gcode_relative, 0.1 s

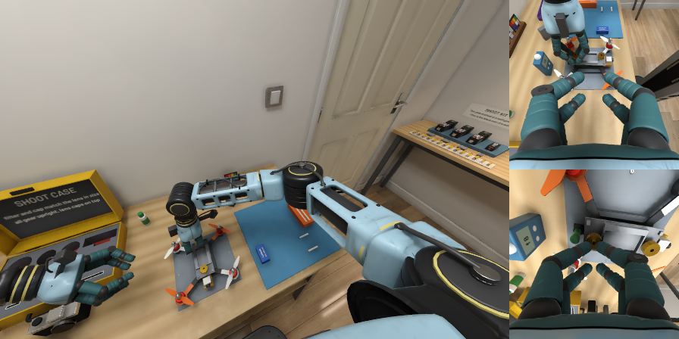R 453 45 889, -1 13 -99, -99 -13 -1, 5, tips 19 -11 131, 19 10 130, -19 10 131, -19 -11 131. L 394 194 989, -1 -79 -62, -100 2 0, 26, tips 19 21 131, 19 -21 131, -19 -21 131, -19 21 131. Base. Camera 127 -33 1456, 68 -32 -67, -42 -91 0

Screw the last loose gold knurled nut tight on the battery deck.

T1 G91 G1 X2.7 Y-1.3 Z-0.2 A-0.1 B0.1 C-12.6 S4.9
T2 G91 G1 X0.0 Y0.0 Z0.0 A0.0 B0.0 C0.0 S25.5
